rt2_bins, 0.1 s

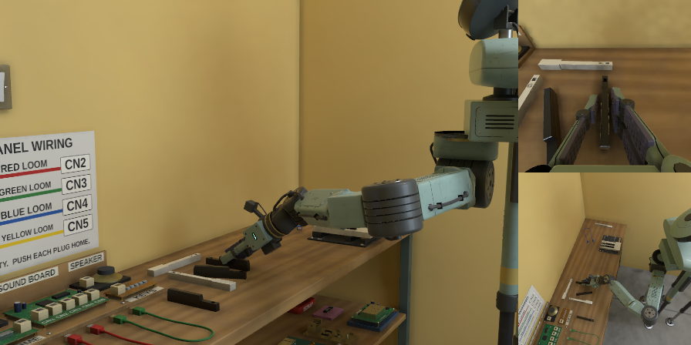R 763 -12 30, 77 -24 -59, -30 -95 0, 21. Base. Camera 315 1402 440, 25 -96 -14, -97 -26 0

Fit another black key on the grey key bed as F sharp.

0 128 128 128 129 128 128 211 128 128 128
